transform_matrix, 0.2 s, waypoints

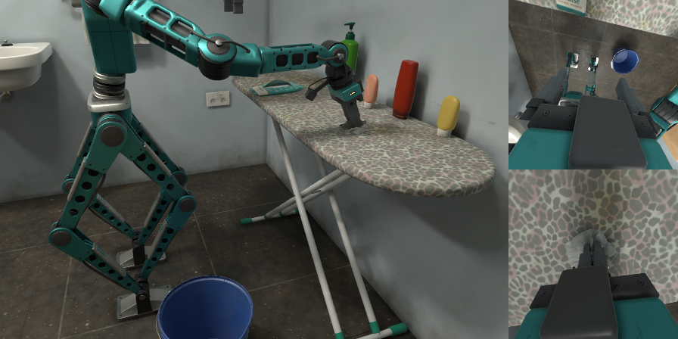R 653 -415 771, 42 -3 -91, -7 -100 0, 7. L 403 -72 1051, 0 0 -100, 0 -100 0, 94. Camera 69 -1242 1113, 29 84 -45, 95 -33 0
right matrix: 0.905 -0.067 0.420 0.653 -0.063 -0.998 -0.025 -0.415 0.421 -0.004 -0.907 0.771; gripper: 0.007
left matrix: 1.000 0.000 0.000 0.403 0.000 -1.000 0.000 -0.072 0.000 0.000 -1.000 1.051; gripper: 0.094

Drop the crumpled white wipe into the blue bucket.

right matrix: 0.908 -0.068 0.414 0.644 -0.062 -0.998 -0.027 -0.422 0.415 -0.001 -0.910 0.771
